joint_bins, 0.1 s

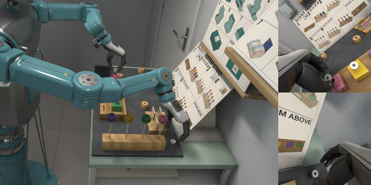R joints 89 22 -78 54 41 -85 82, 695 -280 62, 0 0 -100, 64 -77 0, 39, tips 15 20 124, 24 74 125, 6 74 125. L joints 95 34 -84 123 52 -98 91, 483 109 120, 0 0 -100, -99 -13 0, 15, tips 15 -30 124, 24 -60 125, 6 -59 125. Torso joints 270. Base. Camera 375 -1062 715, 17 84 -52, 98 -12 13

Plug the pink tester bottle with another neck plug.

128 128 128 128 128 128 128 105 128 128 128 128 128 128 128 128 128 127 128 128 126 130 128 128 0 128 128 128 128 128 128 128 128 128 128 128 128 128
